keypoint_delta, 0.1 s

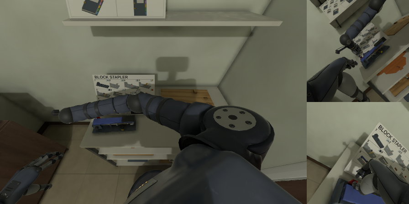R -376 566 373, 0 100 10, 9 -10 99, 4, tips 15 33 124, 15 61 125, 7 43 74, -10 40 66, -22 39 59. L -414 511 61, 7 91 42, -15 42 -89, 96, tips 15 12 123, 21 -106 124, 4 -106 125, -13 -107 122, -28 -104 102. Base. Head -41 49. Camera 1468, 0 76 65, 100 0 0

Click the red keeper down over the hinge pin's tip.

R502500500499501495495500505t500500500i500500501m500500500r500501500l501500500 L500500500 B500500500
